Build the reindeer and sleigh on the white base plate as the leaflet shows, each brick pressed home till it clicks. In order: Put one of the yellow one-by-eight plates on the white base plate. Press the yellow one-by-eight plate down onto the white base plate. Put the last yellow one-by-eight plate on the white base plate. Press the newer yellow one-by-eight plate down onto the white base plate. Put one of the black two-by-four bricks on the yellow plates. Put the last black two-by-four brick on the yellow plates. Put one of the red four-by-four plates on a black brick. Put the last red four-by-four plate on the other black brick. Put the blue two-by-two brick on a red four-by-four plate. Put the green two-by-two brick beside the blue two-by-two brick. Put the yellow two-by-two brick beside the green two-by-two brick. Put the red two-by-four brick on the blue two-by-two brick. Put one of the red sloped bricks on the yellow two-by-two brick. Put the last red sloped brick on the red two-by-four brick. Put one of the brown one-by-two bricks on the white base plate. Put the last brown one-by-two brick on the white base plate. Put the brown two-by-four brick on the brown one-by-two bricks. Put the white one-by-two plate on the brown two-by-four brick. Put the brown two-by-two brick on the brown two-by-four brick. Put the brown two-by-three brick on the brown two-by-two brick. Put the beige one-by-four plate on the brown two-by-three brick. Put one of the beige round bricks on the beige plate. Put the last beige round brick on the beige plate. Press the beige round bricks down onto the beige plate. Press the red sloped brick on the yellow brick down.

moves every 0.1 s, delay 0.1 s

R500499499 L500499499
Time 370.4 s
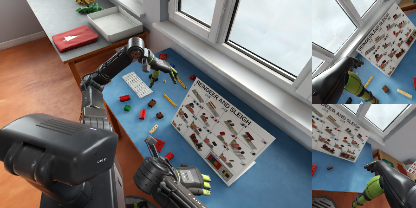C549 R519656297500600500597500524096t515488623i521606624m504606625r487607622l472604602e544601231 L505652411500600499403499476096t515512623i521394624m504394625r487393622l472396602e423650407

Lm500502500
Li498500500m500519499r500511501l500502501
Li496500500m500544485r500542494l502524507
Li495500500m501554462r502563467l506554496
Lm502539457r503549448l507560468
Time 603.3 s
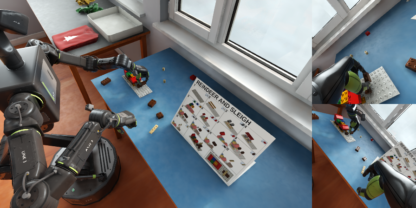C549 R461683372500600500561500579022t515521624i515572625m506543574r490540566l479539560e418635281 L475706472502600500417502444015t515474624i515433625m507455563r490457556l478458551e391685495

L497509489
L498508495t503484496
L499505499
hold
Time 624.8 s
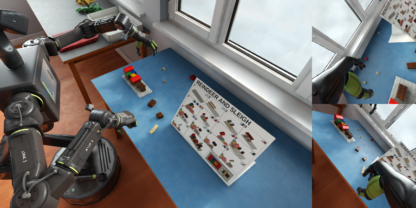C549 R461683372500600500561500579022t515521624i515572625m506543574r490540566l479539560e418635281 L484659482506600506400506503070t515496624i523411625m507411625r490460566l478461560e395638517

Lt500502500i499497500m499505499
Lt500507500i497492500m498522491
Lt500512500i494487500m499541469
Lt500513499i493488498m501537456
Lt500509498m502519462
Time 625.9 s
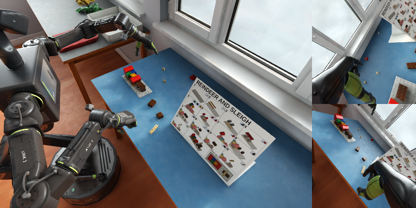C549 R461683372500600500561500579022t515521624i515572625m506543574r490540566l479539560e418635281 L484659482506600506400506503072t515512623i515394624m506456575r490460566l478461560e395639517

hold
B503498499
B509495497
B517490494
L502501499 B525484491
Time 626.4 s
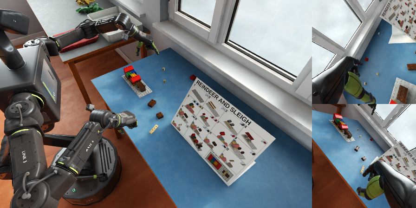C549 R463683371501600500561499579022t515521624i515572625m506543574r490540566l479539560e419635281 L486659481506600506400506503072t515512623i515394624m506456575r490460566l478461560e397639517

B533479489
B539476487
B544472485
B549469482
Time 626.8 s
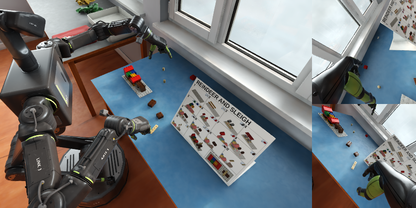C549 R480683362501600500564500577022t515521624i515572625m506543574r490540566l479539560e431635275 L507659471506600506400506507072t515512623i515394624m506456575r490460566l478461560e416639511

B554466481
B556465480
B558464480
B558463480
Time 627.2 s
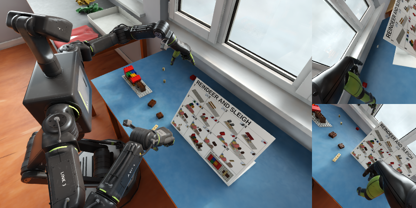C549 R504683348500600500568500573022t515521624i515572625m506543574r490540566l479539560e449635263 L538659455506600506401506513072t515512623i515394624m506456575r490460566l478461560e448639500

B557463480
B555465481
B553467482
B549470483
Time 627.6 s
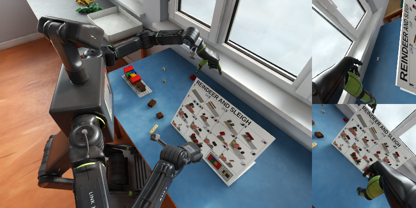C549 R529684330500600500573500569022t515521624i515572625m506543574r490540566l479539560e469635250 L569659436507600506402506519072t515512623i515394624m506456575r490460566l478461560e483639486

B543473484
B537477487
B531481490
B524485492
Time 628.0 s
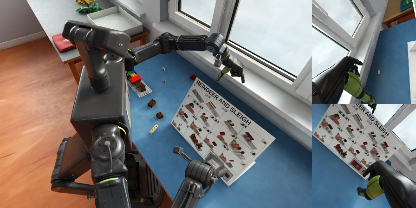C549 R547684317500600500576500566022t515521624i515572625m506543574r490540566l479539560e484635239 L591659421507600505403506523072t515512623i515394624m506456575r490460566l478461560e509638475

B516490494
B507496497
hold
hold
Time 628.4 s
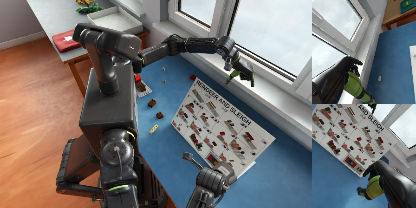C549 R552684313500600500577500564022t515521624i515572625m506543574r490540566l479539560e490635234 L599659416507600505403505524072t515512623i515394624m506456575r490460566l478461560e518638470

hold
hold
hold
hold
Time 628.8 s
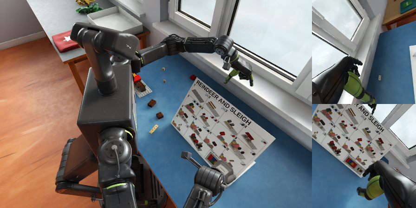C549 R552683313500600500576500564022t515521624i515572625m506543574r490540566l479539560e490635235 L598659416507600505403506524072t515512623i515394624m506456575r490460566l478461560e518639470

hold
hold
hold
hold
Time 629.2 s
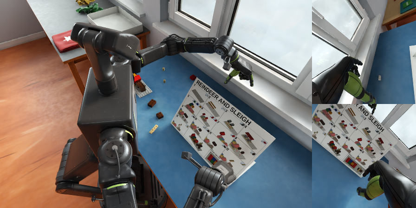C549 R552683313500600500576500564022t515521624i515572625m506543574r490540566l479539560e490635234 L598659416507600505403506524072t515512623i515394624m506456575r490460566l478461560e518639470

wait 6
L502507501501502500500t501491502i500508502
L505516502501505500500t501483501i500518498
L508525502502509500500t500483497
L510530503503511500500t500488492i500513488
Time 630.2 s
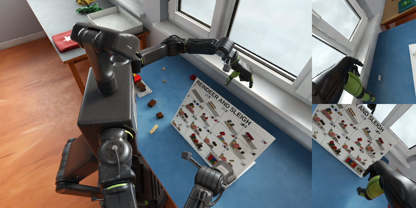C549 R552683313500600500576500564022t515521624i515572625m506543574r490540566l479539560e490635234 L599663416507600506404505528058t515504624i515405625m506456575r490460566l478461560e518640469

L512535503503513500500t501488485i501512485
L513537503503515499500t501490486
L513537503503515499500t500495491i500503494
L513536504504515499500t499498498i499499500m500500499l501500499
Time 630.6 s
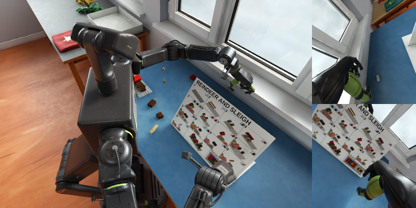C549 R552683313500600500576500564022t515521624i515572625m506543574r490540566l479539560e490635234 L605678417508599509411503546031t517485610i516423609m506456575r490460566l478461560e519647468

L512537503504516498500t500499499i500501500l501500500
L512537503503515498500
L511535503503513498500t500499499i500501499
L510531503503512498500
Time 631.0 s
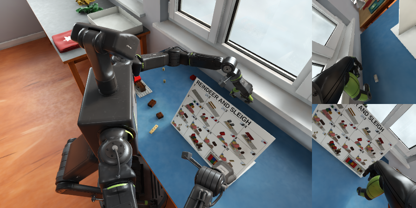C549 R552683313500600500576500564022t515521624i515572625m506543574r490540566l479539560e490635234 L611695419512599512424501565028t516483607i516424608m507456574r490460566l479461560e520653463

L508526502502510499500
L506522502502507499500
L503518502501504499500
L501514501
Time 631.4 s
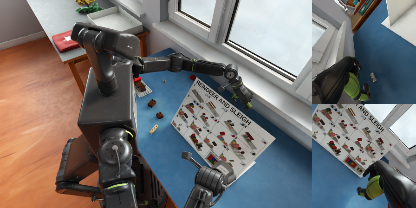C549 R552683313500600500576500564022t515521624i515572625m506543574r490540566l479539560e490635234 L615707420515598513435500576028t516483607i516424607m507456574r490460566l479461560e522658457

L500507501
hold
hold
L502505499
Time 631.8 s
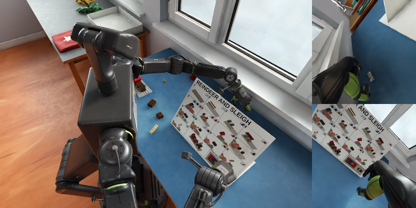C549 R552683313500600500576500564022t515521624i515572625m506543574r490540566l479539560e490635234 L615711420516598513436500577028t516483607i516424607m507456574r490460566l479461560e522660456

L505512499
L506516499500501500500
L504517500
L501515500
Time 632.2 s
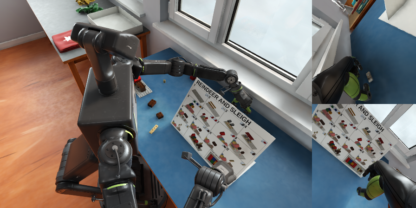C549 R552683313500600500576500564022t515521624i515572625m506543574r490540566l479539560e490635234 L617716419516598513437500577028t516483607i516424607m507456574r490460566l479461560e524661452

L499510500e501501497
L499504501
hold
hold
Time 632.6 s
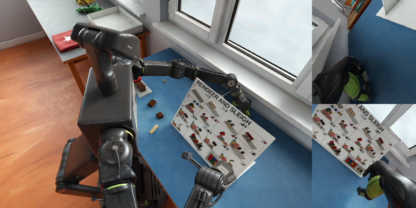C549 R552683313500600500576500564022t515521624i515572625m506543574r490540566l479539560e490635234 L618721419516598513437500578028t516483607i516424607m507456574r490460566l479461560e525662450

Lt501495500i501505500
hold
Li501505500
Lt500498500i500505500
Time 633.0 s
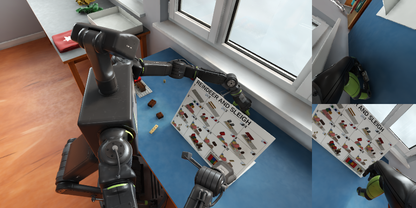C549 R552683313500600500576500564022t515521624i515572625m506543574r490540566l479539560e490635234 L618721419516598513437500577021t517478607i517428607m507456574r490460566l479461560e525662450

Li500505500
Lt500499500i500505500
Lt500497500i500505500
Lt501496500i500500501
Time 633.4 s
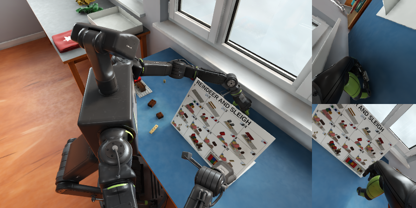C549 R552683313500600500576500564022t515521624i515572625m506543574r490540566l479539560e490635234 L618721419516598513437500577016t517477607i517434608m507456574r490460566l479461560e525662450

Lt500498499i500502499r500500499l500500499
Lt500497498i501504498m500500498r500500498l500500498
Lm500500497r500500497l500500497
L499497500t500496499i501506498m500500497r500500497
L499494500t500495498i501507497m500500497r500500497l500500497
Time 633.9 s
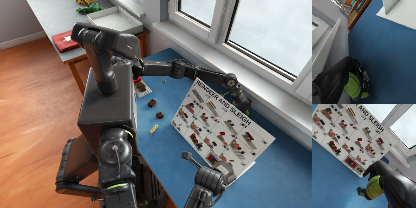C549 R552683313500600500576500564022t515521624i515572625m506543574r490540566l479539560e490635234 L618721419516598513437500577016t517475607i517433608m507456572r490460564l479461557e525662450

L499491501i501508497m500500497r500500497
L499490501t500494498m500500497r500500497l500499498
L499489500t500495498m500500497r500499497l501499498
L499488500t500497498i501505498m500500497l501499498
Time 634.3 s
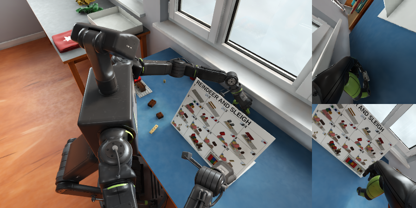C549 R552683313500600500576500564022t515521624i515572625m506543574r490540566l479539560e490635234 L618717419516598513437500577016t517475607i517434608m507456568r490460560l479460555e524661451

L499486501l500499498
L499486501r499499499
L499491501
hold
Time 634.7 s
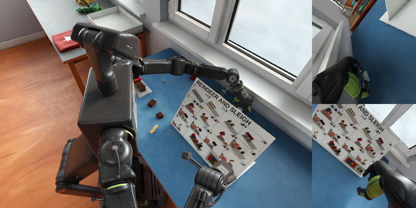C549 R552683313500600500576500564022t515521624i515572625m506543574r490540566l479539560e490635234 L618712419516598513437500577015t518475607i517433608m507456565r490459558l478459552e525659453

L499499500
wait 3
L496491502500499500500
L492483505500498500500
L487477509499495500500
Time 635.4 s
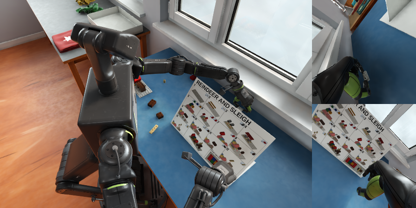C549 R552684313500600500576500564022t515521624i515572625m506543574r490540566l479539560e490635234 L617711419516598513436500577015t518475607i517433608m507456565r490459558l478459552e524658454

L481474513499492501500
L476470516498490502500t499497498i501506498r500499500
L473467518498488502500t499496498m500499499r500499499
L471465519497486502500t499495498i501508497m500499498l500500499
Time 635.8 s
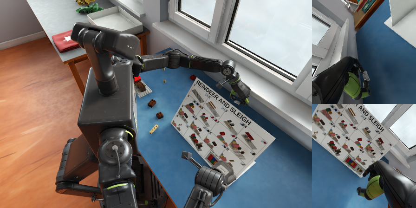C549 R552683313500600500576500564022t515521624i515572625m506543574r490540566l479539560e490635234 L610700424513598513428500570015t517475607i517433608m507456565r490458558l478459552e518655465

L470464520497485503500t499494497r500499499e478483529
L470465521497485503500t500493497i502509496r500499499
L469466521497485503500t500492497i502510496m500500499l500499499
L467473522497484502500
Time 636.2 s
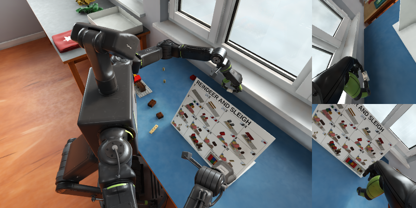C549 R552683313500600500576500564022t515521624i515572625m506543574r490540566l479539560e490635234 L597685433508599512415501552016t517475607i517433608m507455563r490457557l478459551e509649478

L464481524497484502500r500500499
L462495526496484502500
L461507526496485502500
L462517525496485502500
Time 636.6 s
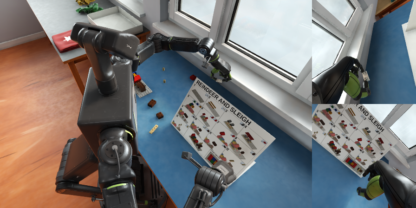C549 R552683313500600500576500564022t515521624i515572625m506543574r490540566l479539560e490635234 L582677443503600508405501530016t517475607i518434609m507455563r490457556l478458551e495645488

L465522524497485501500
L468523522497487501500t500494497i501508496
L470521519497489501500t500496497i500506497
L474518517498491501500t500497498i500505498m500500501r500500501l501501501
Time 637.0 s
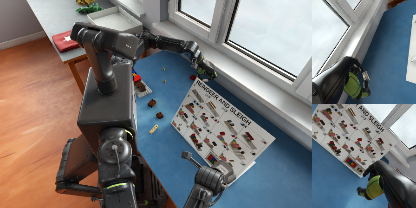C549 R552683313500600500576500564022t515521624i515572625m506543574r490540566l479539560e490635234 L567686453501600503400500509016t517475607i518434608m507455563r490457556l478458551e478645496

L478516514499492501500
L483515511499494500500m500500502
L487514509499496500500r500500501l500500501
L492512505
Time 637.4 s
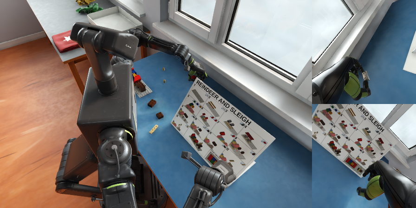C549 R552683313501600500576500564022t515521624i515572625m506543574r490540566l479539560e490635234 L557694460500600501400500496016t517475607i517433609m507455564r490457557l478459551e466642498

L496510502
hold
L500501500
hold
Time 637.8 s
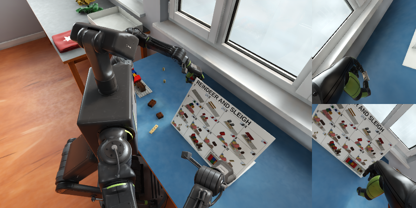C549 R552683313501600500576500564022t515521624i515572625m506543574r490540566l479539560e490635234 L554699461500600500400500495016t517475607i517433609m507455565r490457558l478459552e464641498

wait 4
L500499499
hold
hold
hold
B498499503
B494498514
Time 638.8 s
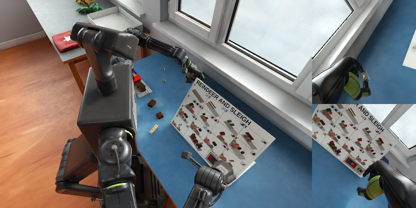C549 R552683314501600500576500564022t515521624i515572625m506543574r490540566l479539560e490635234 L555699461500600501400500495016t517475607i517433609m507455565r490457558l478459552e464641498

B488496528
L498498499500499499500 B482493542
L498498499 B477490554
B473488563
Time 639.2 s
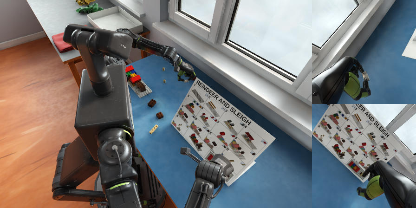C549 R551683321500600500570500572022t515521624i515572625m506543574r490540566l479539560e495635235 L539699468500600500401500484016t517475607i517433609m507455565r490457558l478459552e449641497

B470488569
B469487572
B470487571
B471488567
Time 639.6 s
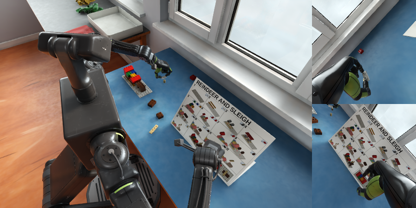C549 R545683335501600500553500585022t515521624i515572625m506543574r490540566l479539560e509635240 L503699477500600500407500464016t517475607i517433609m507455565r490457558l478459552e411641486

B474489561
B478491551
B484493538
B490496524
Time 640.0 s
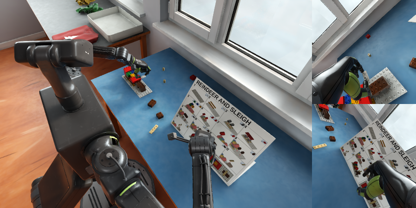C549 R538683345501600500538499593022t515521624i515572625m506543574r490540566l479539560e520635247 L473698478500600501414501449016t517475607i517433609m507455565r490457558l478459552e378641471

B496498510
hold
hold
hold
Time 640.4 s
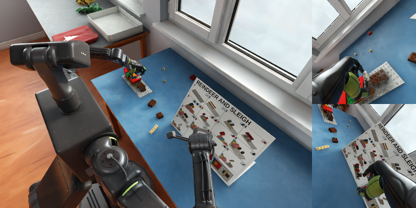C549 R538683347500600500535500594022t515521624i515572625m506543574r490540566l479539560e523635248 L469699477500600501416500446016t517475607i517433609m507455565r490457558l478459552e371641466

Lt499497498i501506497
hold
hold
hold
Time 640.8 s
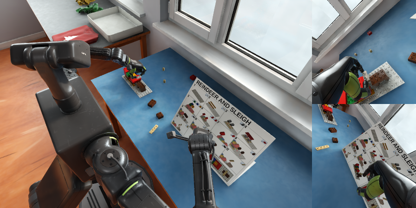C549 R538683347500600500535500594022t515521624i515572625m506543574r490540566l479539560e522635248 L469699477500600501416500446016t517475607i517433608m507455565r490457558l478459552e371641466

L499501500
L498504499
L497511499
L498516499
L499515499
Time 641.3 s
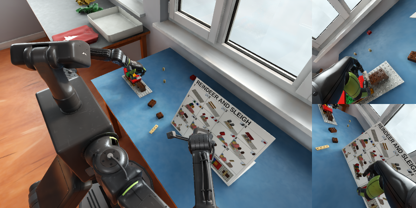C549 R538683347500600500535500594022t515521624i515572625m506543574r490540566l479539560e522635248 L468701477500600501416500446016t517475607i517433608m507455565r490457558l478459552e371642466

L499512500
L500506500
hold
hold
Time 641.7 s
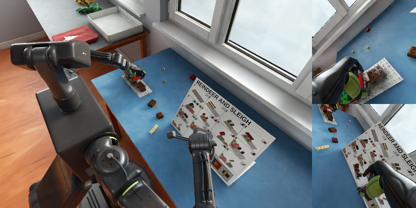C549 R538683347500600500535500594022t515521624i515572625m506543574r490540566l479539560e522635248 L468707477500600501416500446016t517475607i517433608m507455565r490457558l478459552e371643466

hold
L499500500497500499500
L499501500495500498500
L500502501497500498500
L500503501499500499500
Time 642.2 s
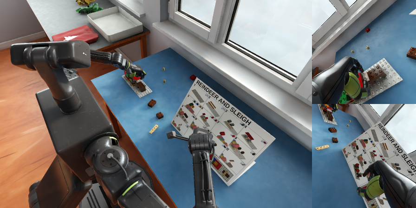C549 R538683347500600500535500594022t515521624i515572625m506543574r490540566l479539560e522635248 L467707477501600497416499446016t517475607i517433608m507455565r490457558l478459552e371643466

L500503500
L500503499
L500504499
L500505499
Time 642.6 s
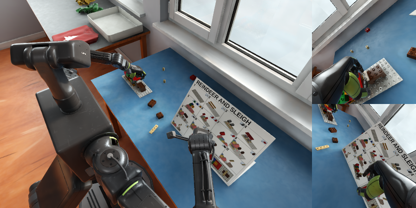C549 R538683347500600500535500594022t515521624i515572625m506543574r490540566l479539560e522635248 L468709478502600496416500446016t517475607i517433608m507455565r490457558l478459552e371643466

L500506498i501507497
L501508498t500496498i502508497m500500499r500500499
Lt500495498l501500499
L500506499t500494498i502509497
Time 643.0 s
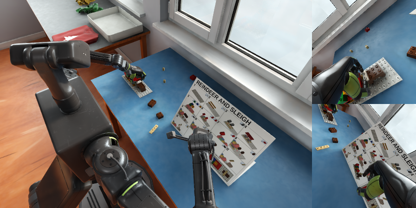C549 R538683347501600500535499594022t515521624i515572625m506543574r490540566l479539560e522635248 L468710477503600496416500446016t517475607i517433608m507455565r490457558l478459552e371643466

Lt500493498i501510497m500500499r500500499
Li501510496
L500505499
L499502500l500499500
L499499500t500495498i501508497
L499498500t500498499i500503499l500501500
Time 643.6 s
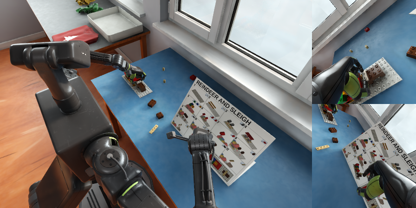C549 R538683347500600500535500594022t515521624i515572625m506543574r490540566l479539560e522635248 L468710477503600496416500446016t516475607i517433608m507455563r490457556l478458551e371643466

Lt500501500i500499500l500501500
Lt500504501i500497500
Lt499505501i500496500
Lt499502500i499496500m500500501r500500501
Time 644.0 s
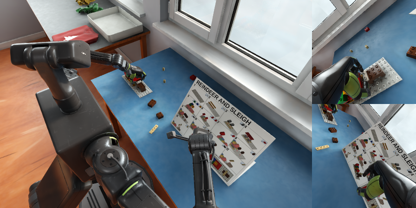C549 R538683347500600500535500594022t515521624i515572625m506543574r490540566l479539560e522635248 L468710477502600496416500446019t516478607i517431608m507455563r490457556l478459551e371643466

Lt500500499m500501505r500501504l501502502
Lm500500506l501501505
L500498500m500500506r500503504
L500493500m500500506r500502504l500500503
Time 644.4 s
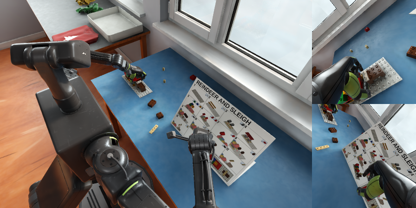C549 R538683347500600500535500594022t515521624i515572625m506543574r490540566l479539560e522635248 L468710477502600496416500446022t516479607i517428608m507456568r490459560l479460555e371643466

L500487500l500500502
L500481499r500500502l500500502
L500476499t500504500i499494500r500500502
L500475500t499511509i498485514m500501501r500500502l500500502
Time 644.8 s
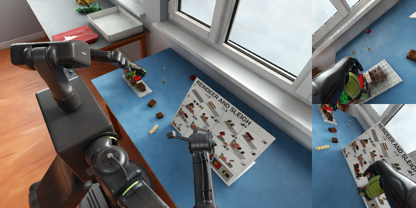C549 R538683347500600500535500594022t515521624i515572625m506543574r490540566l479539560e522635248 L468704477503600496416500446022t516479607i517428608m507456573r490460564l478460558e370642465

L499479500t499514515i499488516
L500491500t499513514r500499501
L500502500i500497503
L500505500i500497501
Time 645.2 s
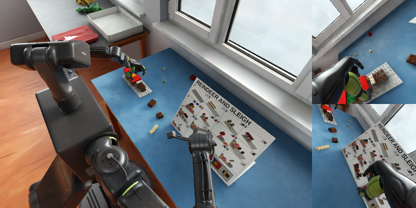C549 R538683347500600500535500594022t515521624i515572625m506543574r490540566l479539560e522635248 L468697477502600496416500446045t515495622i515414623m507457574r490460566l478460559e369640465

Ll501501500
hold
hold
Li500499500m500500501
